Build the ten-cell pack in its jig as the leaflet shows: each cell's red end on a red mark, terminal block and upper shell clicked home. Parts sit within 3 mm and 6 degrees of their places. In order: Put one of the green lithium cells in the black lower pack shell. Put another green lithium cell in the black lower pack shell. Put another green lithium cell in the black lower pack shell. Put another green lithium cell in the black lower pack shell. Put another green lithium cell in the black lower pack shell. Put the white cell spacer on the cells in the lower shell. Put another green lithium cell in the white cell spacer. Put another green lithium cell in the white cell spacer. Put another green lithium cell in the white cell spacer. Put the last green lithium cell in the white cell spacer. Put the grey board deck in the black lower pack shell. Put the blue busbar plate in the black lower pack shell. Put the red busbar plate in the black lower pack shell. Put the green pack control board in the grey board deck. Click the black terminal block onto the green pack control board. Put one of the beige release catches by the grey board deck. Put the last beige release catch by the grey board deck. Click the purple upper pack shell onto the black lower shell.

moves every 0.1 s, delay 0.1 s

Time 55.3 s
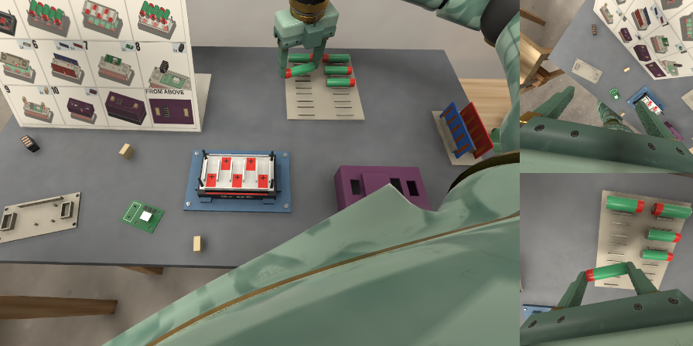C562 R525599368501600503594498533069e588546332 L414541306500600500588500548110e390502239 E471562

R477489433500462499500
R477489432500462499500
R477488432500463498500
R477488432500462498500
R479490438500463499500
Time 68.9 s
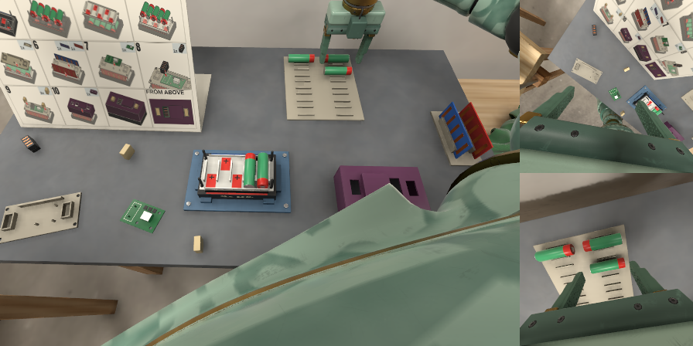C562 R553607386500600499600500500080e596547328 L414541306500600501588500548110e390502239 E471562

R502515498
R501514499
R500509499
hold
hold
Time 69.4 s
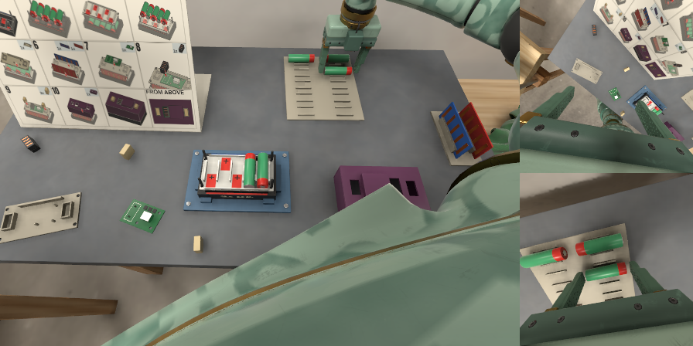C562 R554614386500600500600500499080e596550327 L414541306500600500588500548110e390502239 E471562

hold
hold
R500500500500500500482
hold
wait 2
R500492499
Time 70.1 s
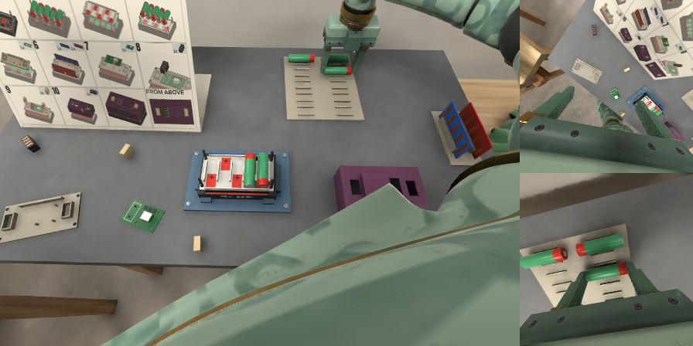C562 R554614386500600500600500499069e596550327 L414541306500600501588500548110e390502239 E471562

R500479499501500500490
R496472495501497500500
R489473486500493499500
R478479474500486499500
R466487460500477499500
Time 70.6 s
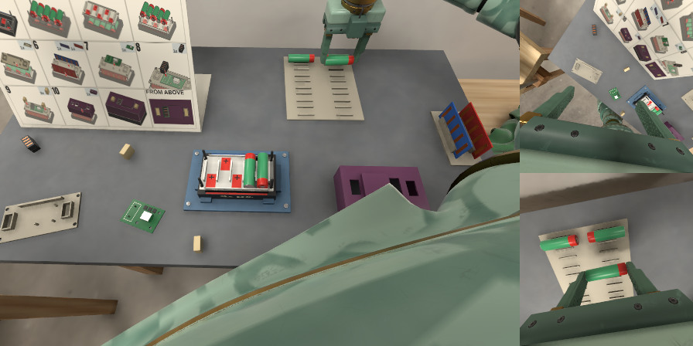C562 R552604383500600501600500504069e598546327 L414541306500600500588500548110e390502239 E471562

R459493450500472499500
R456494448500471499500
R454493447500470499500
R454493447500470499500
R454494447500470499500
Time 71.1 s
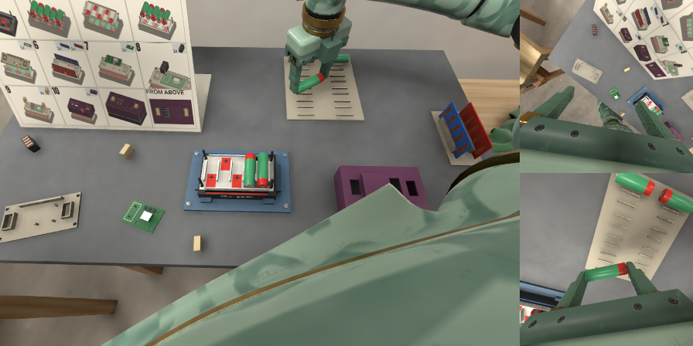C562 R528599355502600504583496556069e596545328 L414541306500600500588500548110e390502239 E471562

R454494447500470499500
R455494447500470499500
R454494446500469500500
R454493447500470500500
R455493448500470499500
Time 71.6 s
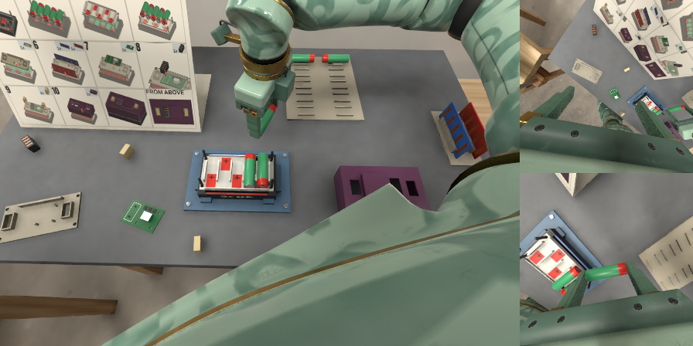C562 R503596327501600506539494592069e576546337 L414541306500600500588500548110e390502239 E471562

R460497454501473499500
R471504466501480500500
R482511478500487500500
R491518489
R497518495
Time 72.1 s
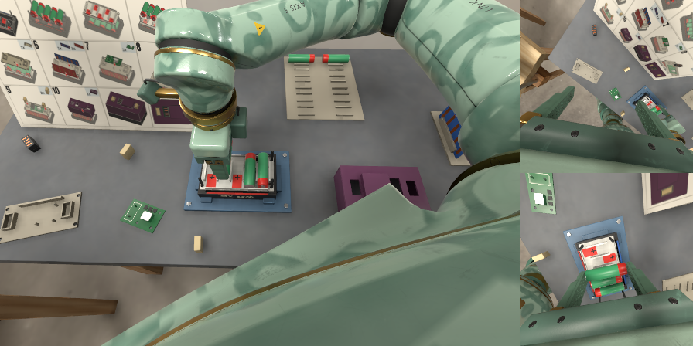C562 R487598308500600508503492600069e551545339 L414541306500600501588500548110e390502239 E471562

R499510498
hold
hold
hold
R499503499499500500500
R498506499
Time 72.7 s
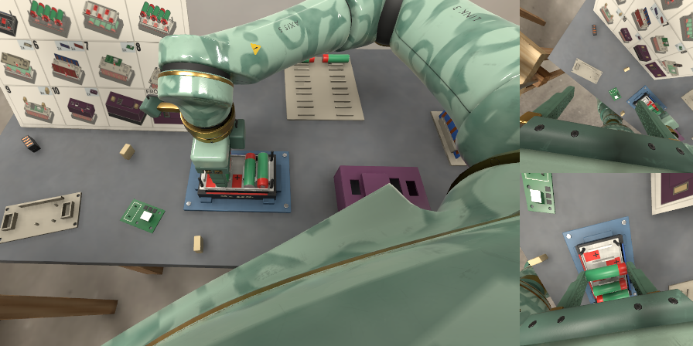C562 R486602308500600508503492600069e550549338 L414541306500600501588500548110e390502239 E471562

R499506499499499500500
R500504499
hold
R500501498
R500501498496500501500
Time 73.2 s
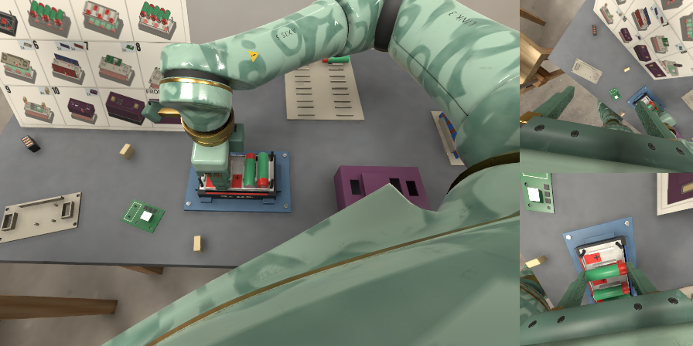C562 R486605307500600506502494600069e550550338 L414541306500600501588500548110e390502239 E471562

R500502499493500501500
R501503500495500500500
R501502500
R500501500
hold
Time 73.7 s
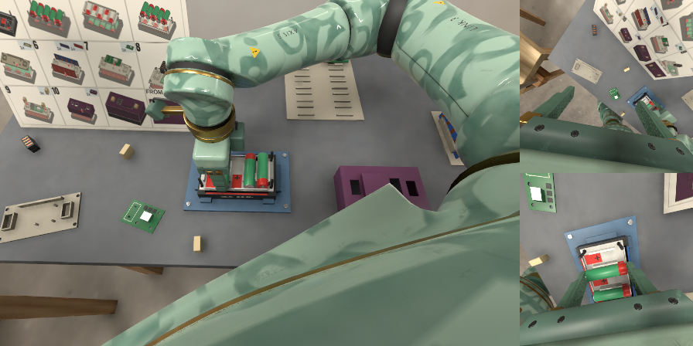C562 R486606307499600499502501600069e552553338 L414541306500600501588500548110e390502239 E471562

hold
hold
R500499500500500500514
R500499500500500500511
hold
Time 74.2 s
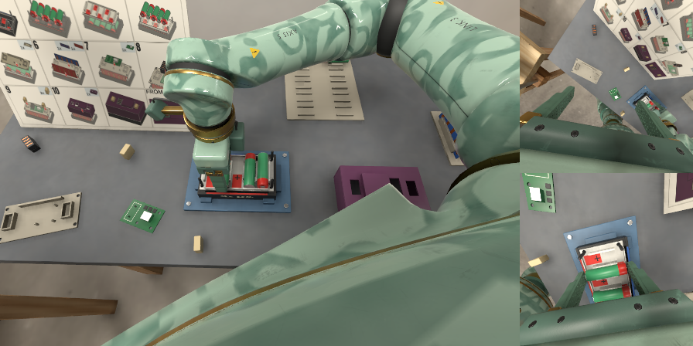C562 R486606307500600500502500600074e552553338 L414541306500600501588500548110e390502239 E471562

hold
R501492499
R501479499
R503472503500504500500
R507474509500511500500
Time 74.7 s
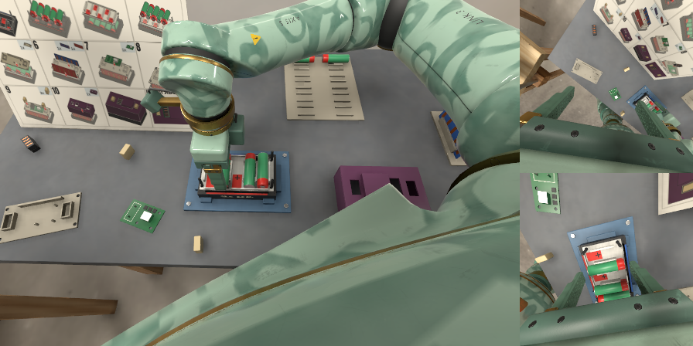C562 R486600308499600500503500600080e552550338 L414541306500600501588500548110e390502239 E471562

R512482516500522500500e516497501
R517493522500534499500
R520500525500541499500
R521501528500544500500
R522502528500544500500
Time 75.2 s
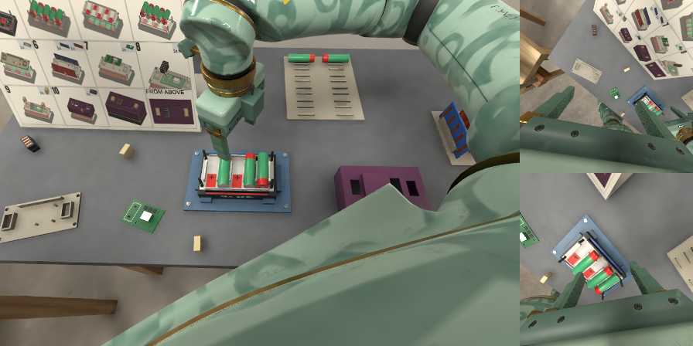C562 R493594317499600500549501587080e562549338 L414541306500600501588500548110e390502239 E471562

R523502528500544499500
R522502528500543499500
R522502529500543499500
R523502529500544499500
R523501529501544499500
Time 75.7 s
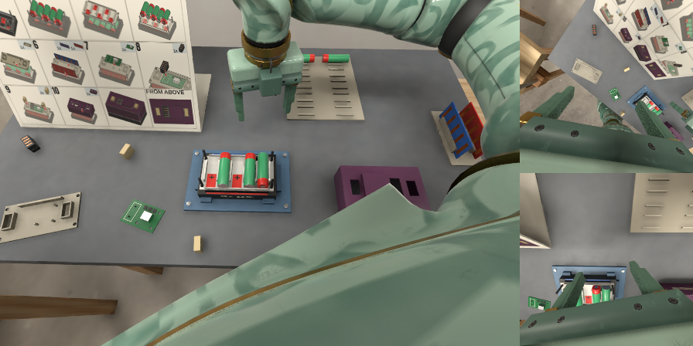C562 R507595335500600499599501513080e577552335 L414541306500600501588500548110e390502239 E471562

R522501528501543499500e517508492
R522502528500543500500e515504493
R522502529500544500500e515499494
R522501529501544499500e513499495
R522502528500543499500
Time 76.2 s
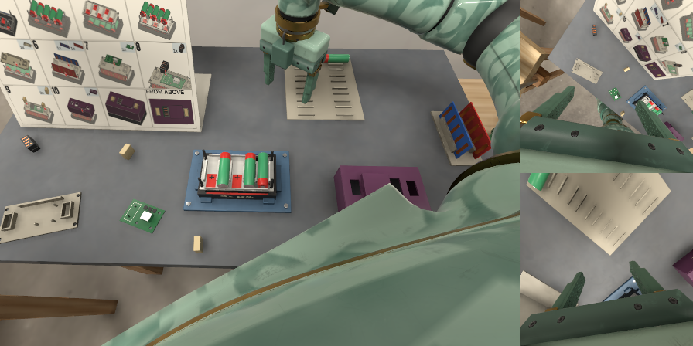C562 R518596349499600499581500441080e587554331 L414541306500600501588500548110e390502239 E471562

R522502528500543500500
R521501528501543499500e508497497
R522501528501544499500e506496498
R522501529500544500500e504499498
R522502529500543500500e503498499
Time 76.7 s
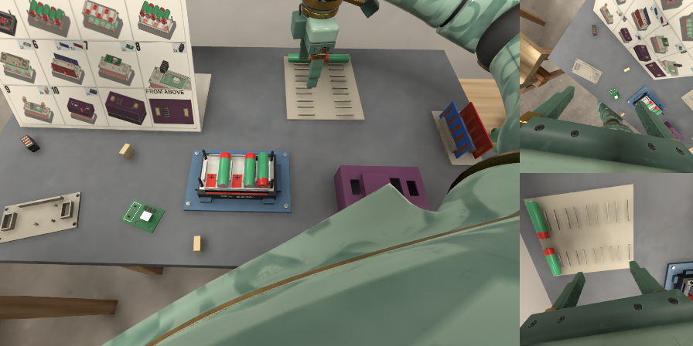C562 R531597366500600499502499400080e591554329 L414541306500600501588500548110e390502239 E471562

R522502529500544499500e501498500
R522501528501544499500e500496501
R522501529501544499500e497497502
R523501529501543500500
R522501528501543500500
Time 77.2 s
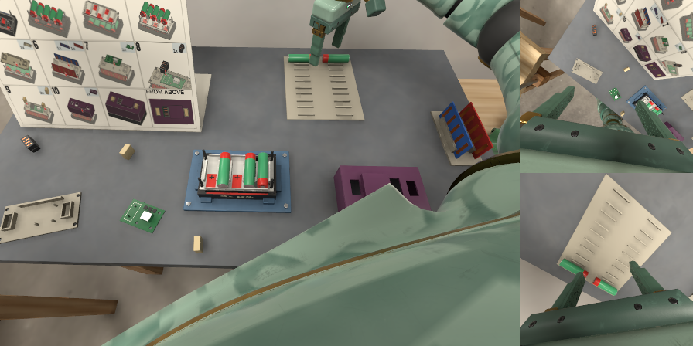C562 R542599381500600499432499426080e591553330 L414541306500600501588500548110e390502239 E471562

R521502528500543499500
R518503524500539499500
R513505518501532500500
R509511512501521500500
R505518507501509499500
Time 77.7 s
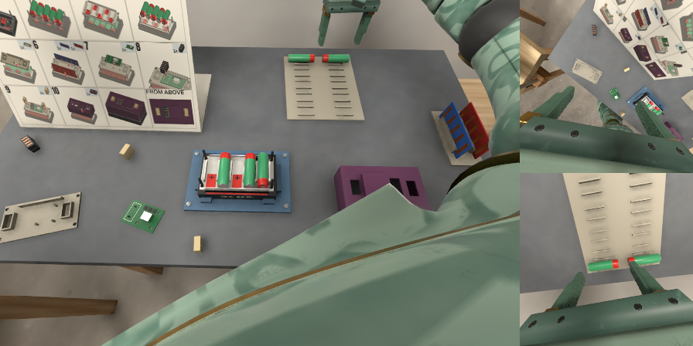C562 R553601395499600499400499497080e586554332 L414541306500600501588500548110e390502239 E471562

R503518504
R501510502
hold
hold
hold
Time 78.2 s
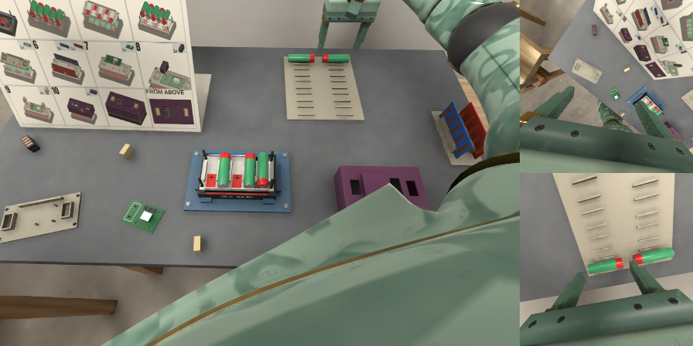C562 R554607397500600499400500501080e584557332 L414541306500600501588500548110e390502239 E471562

hold
R501507501
R502514502
R501518502501500500500
R500517501
R500510500
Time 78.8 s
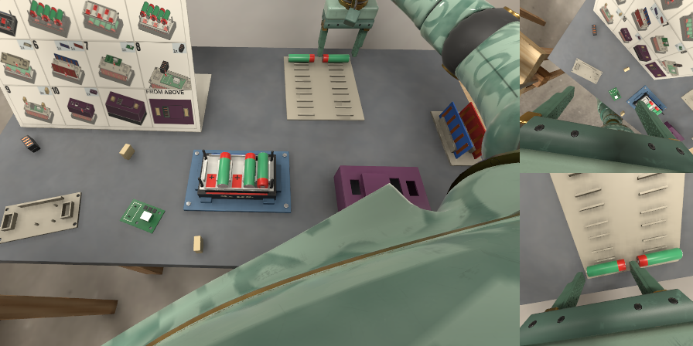C562 R554612398500600500400500501080e582559331 L414541306500600501588500548110e390502239 E471562

R500503499
hold
hold
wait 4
R500498500
hold
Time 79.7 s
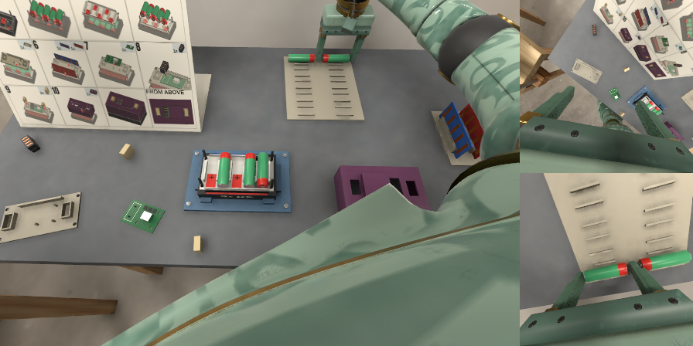C562 R554615398500600500400500501080e582560331 L414541306500600501588500548110e390502239 E471562

hold
R500500499
R500500499500500500482
hold
hold
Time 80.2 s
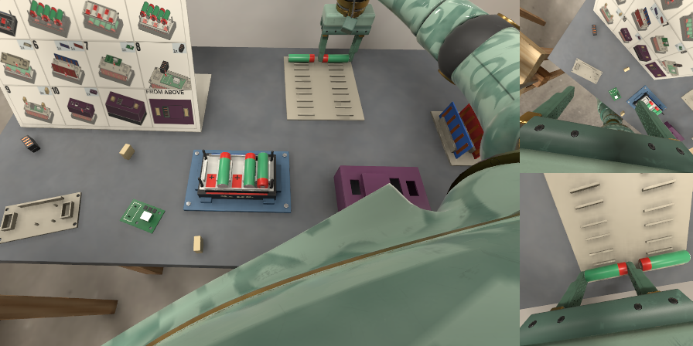C562 R554615398500600500400500501069e582560331 L414541306500600501588500548110e390502239 E471562

hold
R500491500
R500477499500500500490
R496469493500497500500
R489470483500492500500
R479477468500485500500
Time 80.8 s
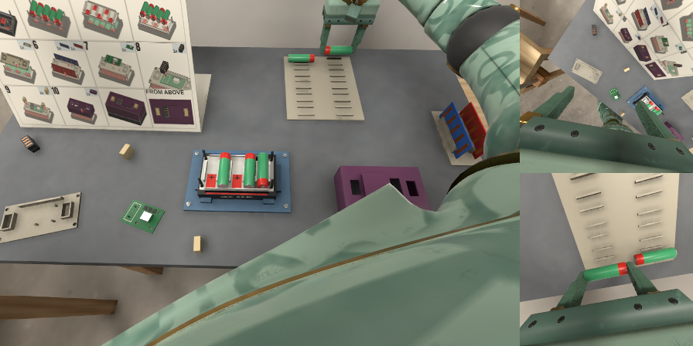C562 R554609398500600501400500500069e584557331 L414541306500600500588500548110e390502239 E471562

R468486452500477500500
R461491441500471499500
R459492438500470499500
R458492437499470499500
R458492438499470499500
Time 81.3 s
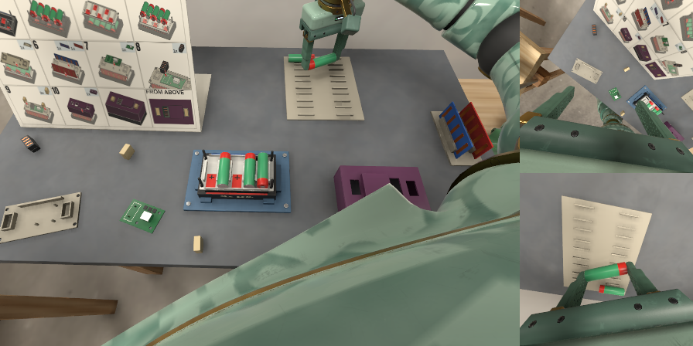C562 R536599372501600503410502457069e593556328 L414541306500600500588500548110e390502239 E471562

R458492438500469499500
R458492437500469499500
R457491437500469500500
R458491439500470500500
R458492438500470499500
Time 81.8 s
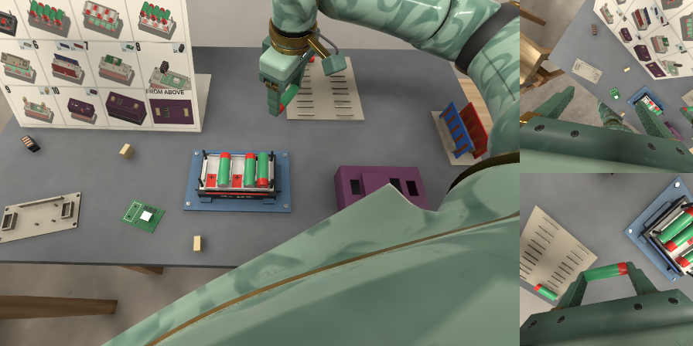C562 R514594338501600506447505415069e583557332 L414541306500600500588500548110e390502239 E471562

R458492439500470499500
R464496448500474499500
R474505461500481500500
R485515477500488500500
R493523490
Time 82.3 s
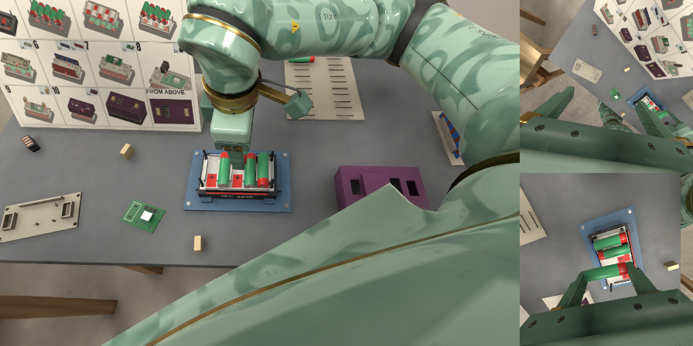C562 R495592311501600507491507401069e557557337 L414541306500600500588500548110e390502239 E471562

R498521496
R500511498
R500502499500500501500
hold
hold
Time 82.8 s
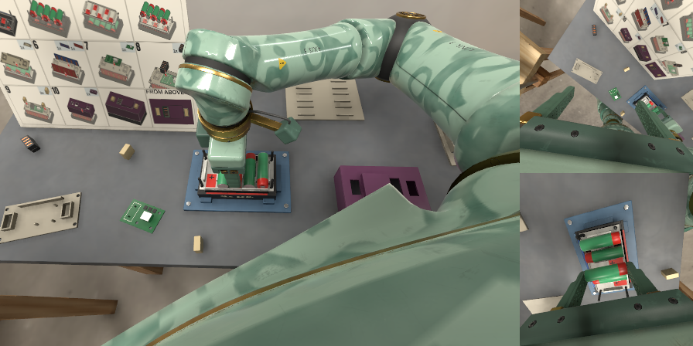C562 R492601307500600507498507400069e555562335 L414541306500600501588500548110e390502239 E471562

R499506501
R499512502500501499500
R500510501
R500506500
R500502498
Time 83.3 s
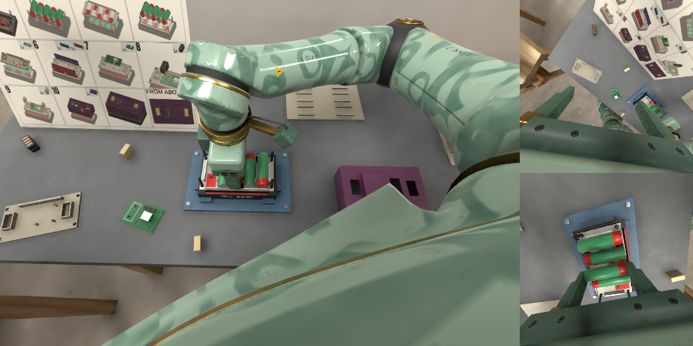C562 R492605308501600507497507400069e556564334 L414541306500600500588500548110e390502239 E471562

R500501497
R500501498497500500500
R500502500493500501500
R501503501
R501502501499500500500
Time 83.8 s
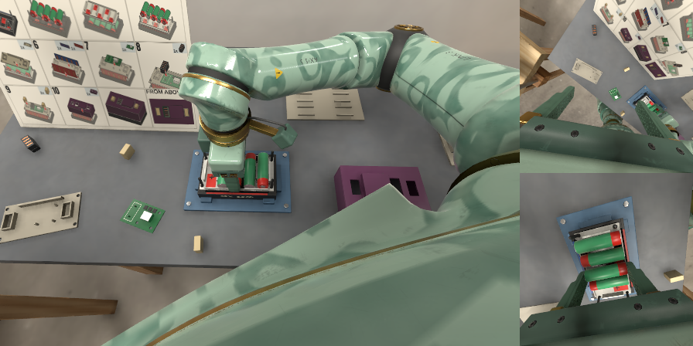C562 R492606307500600504497504400069e557566333 L414541306500600501588500548110e390502239 E471562

R500501499
hold
hold
hold
R500499500500500500514
R500499500500500500511
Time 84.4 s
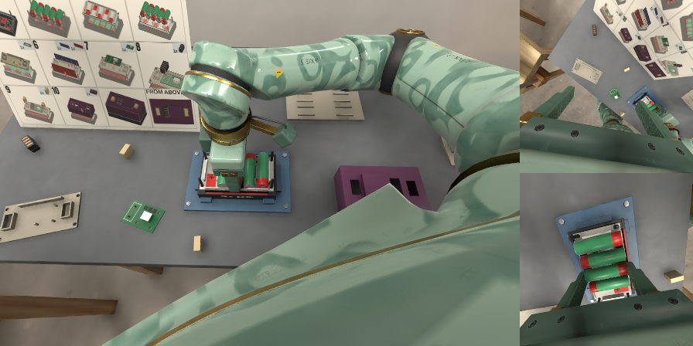C562 R492607307500600501497501400069e558567333 L414541306500600501588500548110e390502239 E471562

hold
hold
R501492500
R501478500
R503471506500497500500
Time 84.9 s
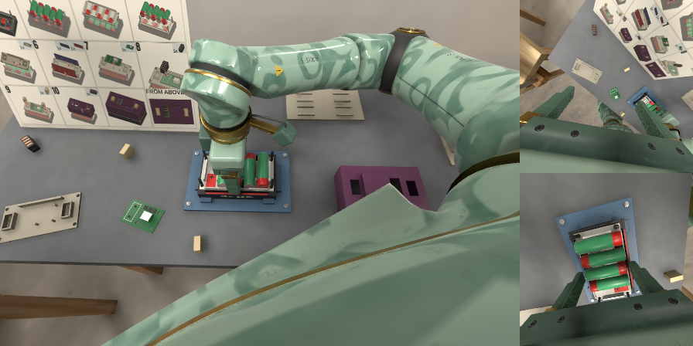C562 R492607307500600501497501400080e557566333 L414541306500600501588500548110e390502239 E471562

R507474516501491499500
R515484533502482497500
R525495553503473496500
R530501565504468495500e541468502
R531502568505466495500
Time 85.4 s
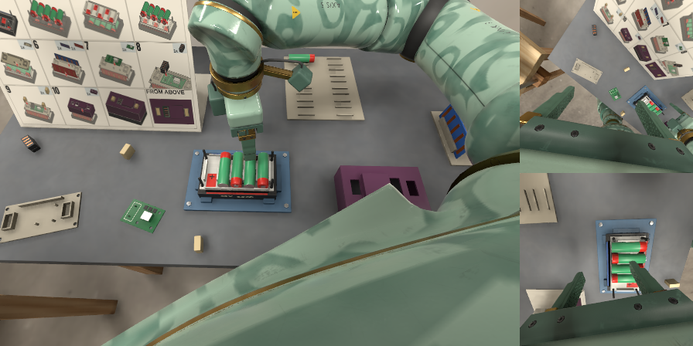C562 R499595322503600504523503403080e566553337 L414541306500600501588500548110e390502239 E471562

R530503568505465495500
R530503568505465496500
R530503569505465496500
R531503569505465495500
R530503570505465495500
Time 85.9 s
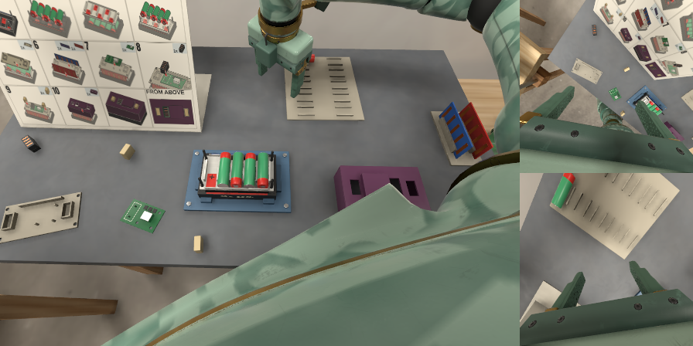C562 R515597359505599514578505438080e582542335 L414541306500600501588500548110e390502239 E471562

R529502568506466496500
R526504560506469496500
R520506546505474497500
R512512530503482498500
R506520516
